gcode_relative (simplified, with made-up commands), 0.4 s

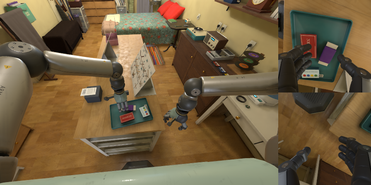R 371 -242 915, -1 0 -100, 76 65 0, 69, tips 0 -44 145, 23 42 147, 0 43 147, -23 42 147. L 529 79 920, 0 1 -100, 97 23 0, 62, tips 0 41 145, 23 -40 146, 0 -39 147, -23 -40 147. Base. Head -5 50. Camera 129 -7 1532, 63 -5 -77, -8 -100 0

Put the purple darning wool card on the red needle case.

T1 G91 G1 X0.0 Y-0.4 Z-0.1 A0.0 B0.0 C0.0 S69.4
T2 G91 G1 X23.5 Y-24.6 Z0.7 A0.1 B-0.1 C-18.4 S62.6
